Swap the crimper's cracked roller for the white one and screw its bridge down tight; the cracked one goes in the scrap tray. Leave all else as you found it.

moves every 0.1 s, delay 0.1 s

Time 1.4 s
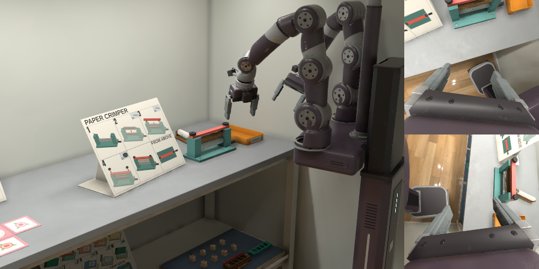C517 R586633790447580472420464548094e642537767 L534630737492594533594496533094e586535688

hold
R500497500 L500497500
R500490500e500491499 L500490500e500491500
R500481500e500482500 L501481499e500482500
R501476500e501477499 L501476499e501477499
R501474499e502478497 L501475499e502478499
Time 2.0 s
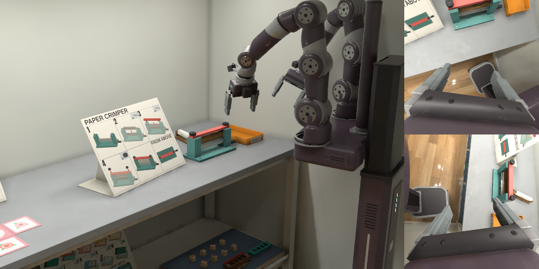C517 R586626790447580472420464548094e642531766 L534623737492594533594496533094e586529688

R501476499e501478498 L500476500e501479499
R500481499e499480502 L500481500e499480501
R500489500e496484505 L500489500e496484502
hold
R500500500
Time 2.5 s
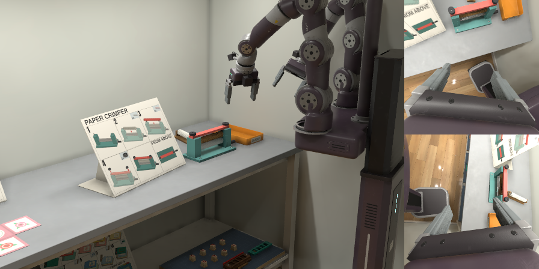C517 R586618790447580472420464548094e642522767 L534615737492594533594496533094e586521688

hold
hold
hold
B503504496
B511513485
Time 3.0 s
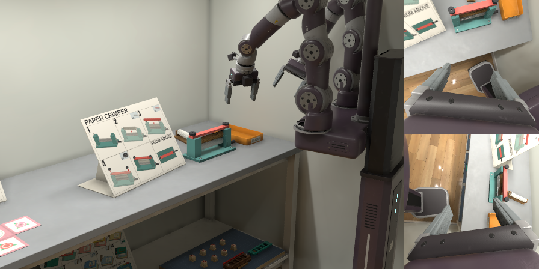C517 R586618790447580472420464549094e641522767 L534615738492594533595497532094e585520688

B521525472
B529535462
B534541456
B535541455
B530536460
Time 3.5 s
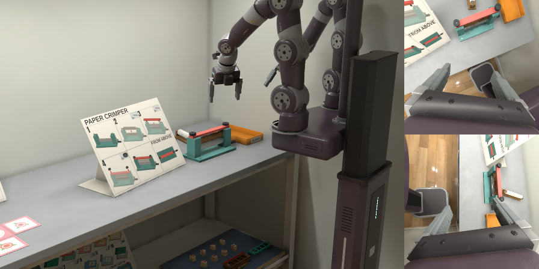C517 R574618789444580479427464558094e629522760 L516615744497594534598496520094e565521688

B522526471
B512514484
hold
hold
hold
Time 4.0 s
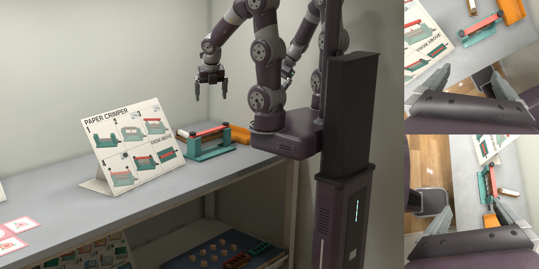C517 R569618790443580483431464563094e619522756 L508615749499594534599496513094e548520690

hold
hold
hold
hold
hold
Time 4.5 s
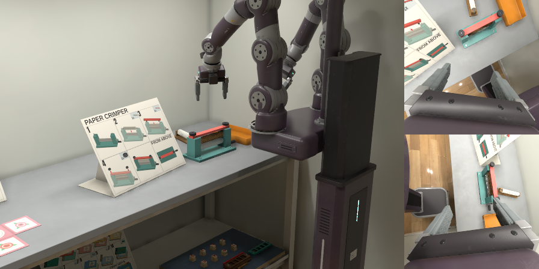C517 R568618790443580483431464563094e619522756 L507615749499594534599496513094e548520690

L497502507498503501460
L491507516496507501460
L485514528494511501460
L482520535492514502478
L481526538491516503500
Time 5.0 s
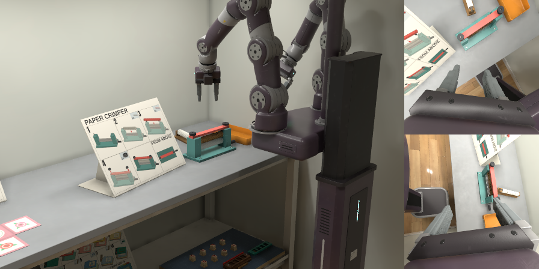C517 R568618790443580483431464563094e619522756 L503620758501596527600498501042e541522699

L481529537492517503500
L482533534492517503500
R500499499500500500460 L483536531492516503500
R494501502500498498460 L485540527492516503500
R487503506499495495460 L488541523492516503500
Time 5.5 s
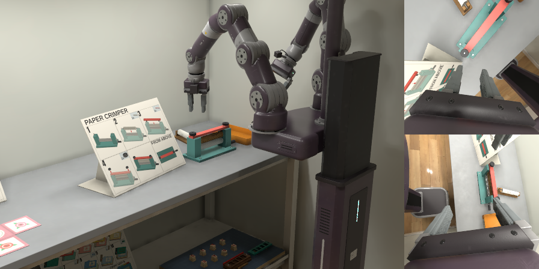C517 R568618790443580483431465563094e619522756 L493637777502600509596501471041e525536724

R478507513499493491500 L491534516494513502500
R469511518499491488500 L494524509496513502500
R464515521501493487500 L497511503499527502500
R462519522503495486460 L500502500501544501500
R462521522506498486484 L501499499501553500500
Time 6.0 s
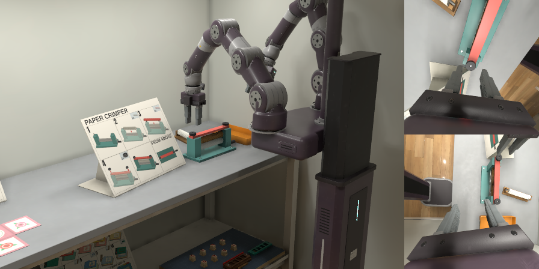C517 R554625800465590475417482553054e606525772 L490651783500600500576500435041e520551738

R462524523508500487500 L501499499500555500500
R463527524509502488500 L500499499500555500500
R465529523510504489500 L500499499500555499500
R469532521511506490500 L501499499500555499500
R473534519511506491500 L501499499500555500500
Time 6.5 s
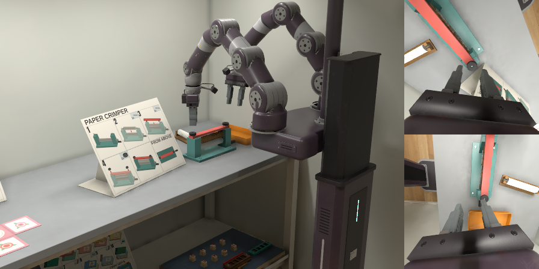C517 R534639814489599488416498554042e583538784 L490651783500600500484500401041e520550737

R481529514510505493500 L501499499500555500500
R488520509507504495500 L501499499500554500500
R495510504504502498500 L501499499500555500500
L501499499500555500500
L501499499500554500500
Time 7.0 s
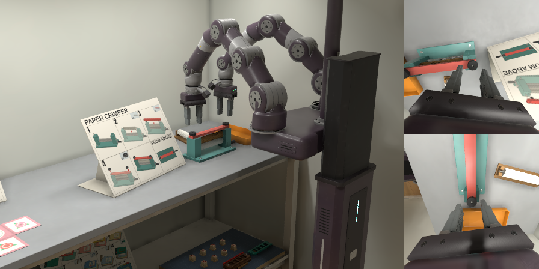C517 R527651820500600499420501560042e570551787 L490651783500600500407500463041e520550737

L501499499500555500500
L501499499500555500500
L501499500500555500500
L500499500500555500500
L501499499500550500500
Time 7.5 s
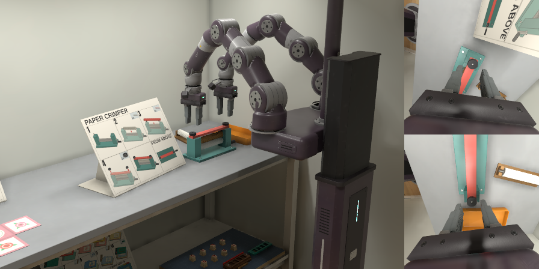C517 R527651820500600500420500559042e570550787 L490651783500600500428500569041e520551737

L501499498500531500500
L501499499500511500500
L500499499500502500500
hold
hold
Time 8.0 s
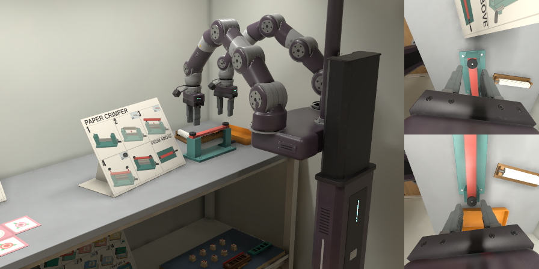C517 R527651820500600500420500559042e570550787 L490651783500600500450500587041e520551737

hold
hold
L502499499
R501499499
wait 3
R502503500 L500503499
R503508501 L499509499
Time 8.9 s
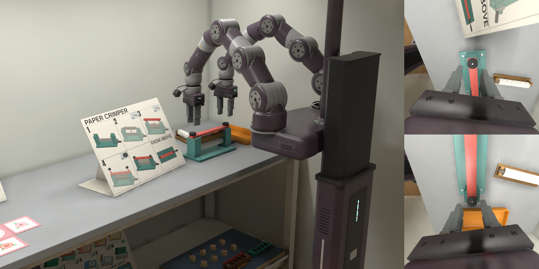C517 R527651820500600500420500560042e570550787 L490651783500600500450500587041e520550737

R503515502 L498515499501500500500
R503519503 L498519499
R503519502 L499518499
R502515500 L500515499
R501511499 L500510499
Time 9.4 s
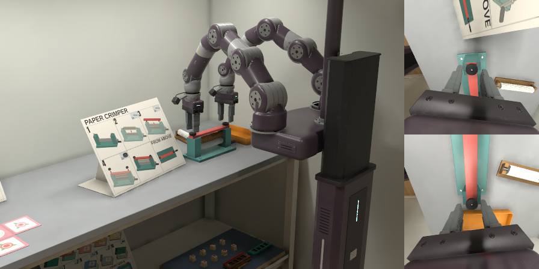C517 R528659821500600500420500559042e568555790 L489659783500600500450500587041e518555740

R501506499 L500506499
R501503499 L501503499
hold
hold
R501499499500500500460 L501499499500500500460
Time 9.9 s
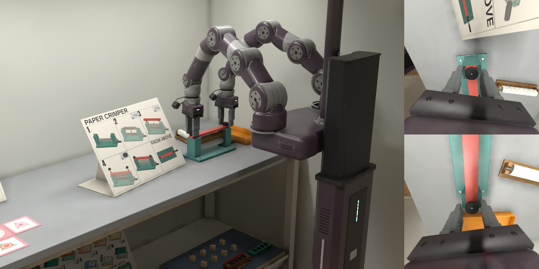C517 R528663821500600500420500559042e567557791 L489663783500600501450499587041e517557741

R501499499500500500460 L500499499500500500460
R502499498499500500471 L500499499500500500464
hold
R502499498500497500500 L501499499500496500500
R502499498500478499500 L501499499500477500500
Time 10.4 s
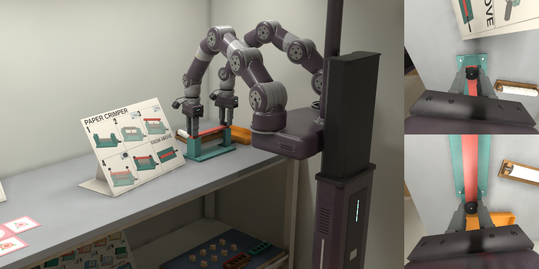C517 R528663821499600499419500559028e567557791 L489663783500600501449500586028e517557741

R502499498501457500500 L501499499500457500500
R502499498501447500500 L501499499500448500500
R502499498501445500500 L500499499500447500500
R502499498500445500500 L500499499500446499500
R503499498500446500500 L500499499500446499500
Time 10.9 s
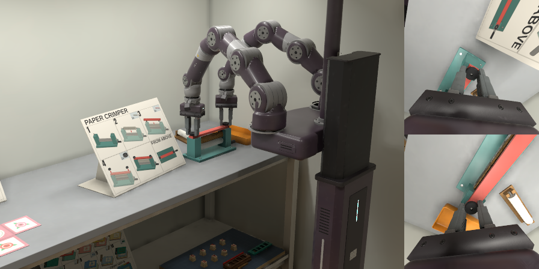C517 R528663821500600500400500491028e567557791 L489663783500600501405500531028e517557741

R503499498500446500500 L500499499500446499500
R503499498500445500500 L500499499500446499500
R504499499501445500500 L500499499500446499500
R504499499501445500500 L500499499500446499500
R504499499500446499500 L500499499500446499500
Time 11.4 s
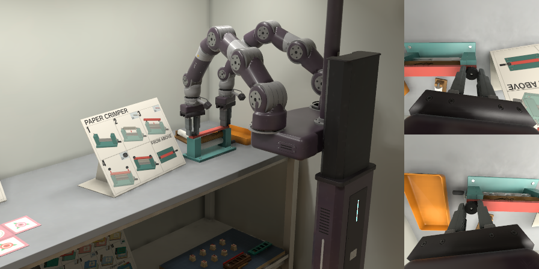C517 R527663821499600500464499407028e567557790 L489663783500600501431500428028e517557741

R504499499501446499500 L500499499500447499500
R504499500501445499500 L500499499500446500500
R504499500501446499500 L500499499500446500500
R504499500501446500500 L500499499500446500500
R504499500501445500500 L500499499500446500500
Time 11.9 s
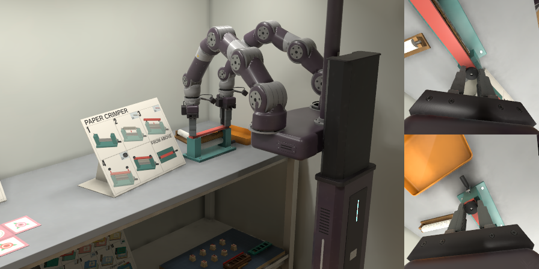C517 R528663821499600499551499414028e567557791 L489663783500600501514501401028e517557741

R503499500501446500500 L500499499499447500500
R503499501502446500500 L500499499499447499500
R503499501502445500500 L500499499499446499500
R503499501501445501500 L500499499499446500500
R503499501501445501500e501501501 L500499499499446500500e498499503
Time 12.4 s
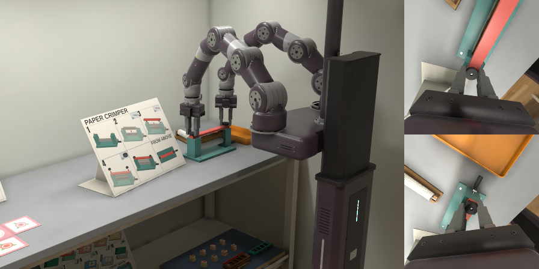C517 R528663821500600499600500498028e567558790 L489663783500600501591500459028e517557740

R502499501501450501500 L501499499499450500500
R502499501501468501500 L501499499499468500500
R502499501501488501500
L501499499500498499500
hold
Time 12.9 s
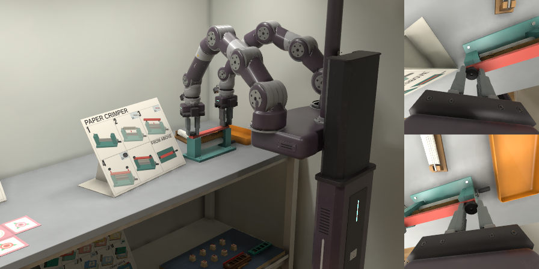C517 R528663821500600499578500562028e567557790 L489663783500600501596500526028e517557741

hold
R501499500500500500500
hold
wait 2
R501499500500500500511 L501499499500500500511
hold
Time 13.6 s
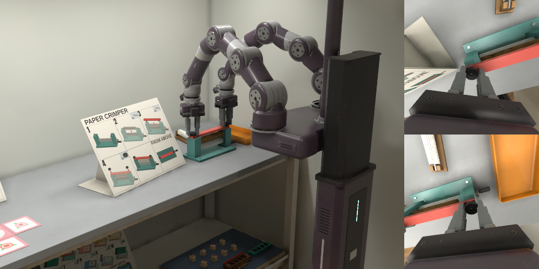C517 R528663821500600499578500562029e567558790 L489663783500600501596500527033e517557741

R501499499500501500500 L501499500500502499500
R501499499500518500500 L500499500500519499500
R501499500500540500500 L500499499500541500500
R501499500500552500500 L501499499500552500500
R501499500500555500500 L501499499500555500500
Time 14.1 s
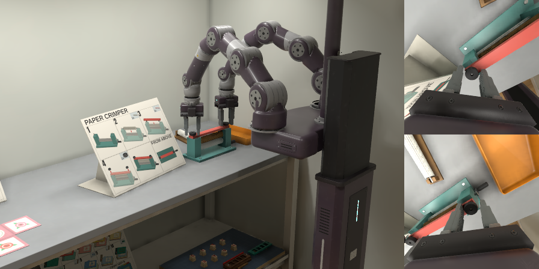C517 R528663821500600499599500517039e568557790 L489663783500600501597500477039e517557741

R501499499500555500500 L501499499501555500500
R501499499500555500500 L501499499501555500500
R501499499499555500500 L501500499500555500500
R500499499499555500500 L500500499500555500500
R500499500500555500500 L500499499501555500500
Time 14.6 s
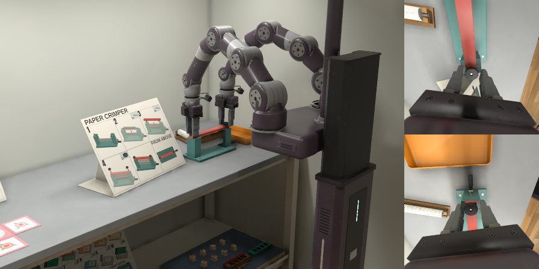C517 R528663821500600499565500424039e568557790 L489663783500600500530500404039e517557741

R501499499500555500500 L501499499501555500500
R501499499499555500500 L501499499500555500500
R501499499499555500500 L501499500500556501500
R500499500499555499500 L501499500501555500500
R500499500499555499500 L501499499500555500500
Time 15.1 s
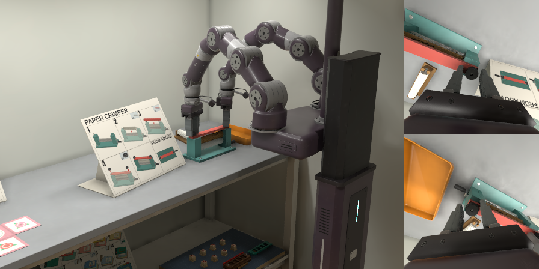C517 R528663821500600499467499406039e568558790 L489663783500600501433501426039e517557741

R501499499500555500500 L500499499500555500500
R501499499500555500500 L501499499500555500500
R501499499500555500500 L501499499501554500500
R501499499499555500500 L500499499501555501500
R501499499499555500500 L500499499501555501500
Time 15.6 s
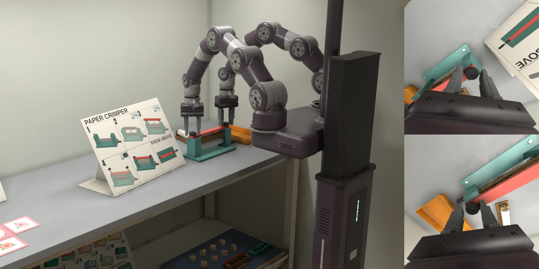C517 R528663821500600499402500481039e568558790 L489663783500600501402500521039e517557741

R501499499500554500500 L501499499500555500500
R501499499500555500500 L501499500500555500500
R500499499500555500500 L501499499501554501500
R501499499499555500500 L500499499501555501500
R501500499499554500500 L500499499500554500500
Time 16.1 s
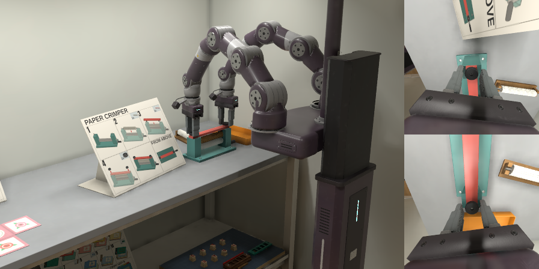C517 R528663821500600500426500567039e568558790 L489663783500600501458499591039e517557741

R501499500500536500500 L501499499500536500500
R500499500500514500500 L501499499500514500500
L501499499500503500500
R501499499500500500485 L501499500500500500485
hold
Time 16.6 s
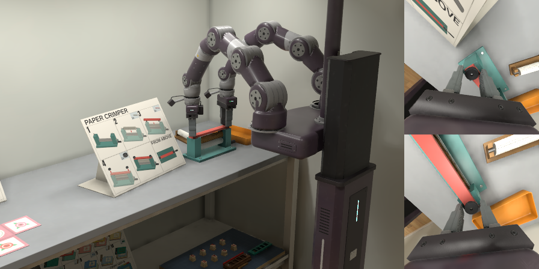C517 R528663821500600499461501592039e568558790 L489663783501600500501500600039e517557741

hold
hold
R501499499501498500494 L500499499501498500494
R501499499501481500500 L500499499500481500500
R501499499501459500500 L500499499500460500500
R501499499501448500500 L501499499500448500500
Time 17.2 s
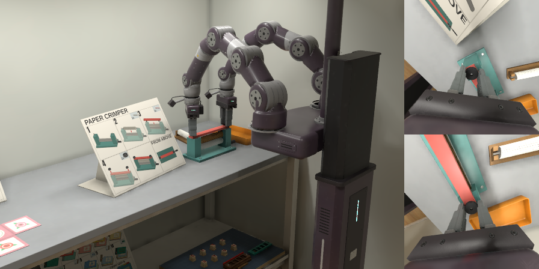C517 R528663821500600499444501583029e568558790 L489663783501600501481500598029e517557741

R501499499501445501500 L501499499500444500500
R501499498500444501500 L500499499499444500500
R502499498500444500500 L500499499499445500500
R502499498500445500500 L500500499499446500500
R502499498500444500500 L500500499500445500500
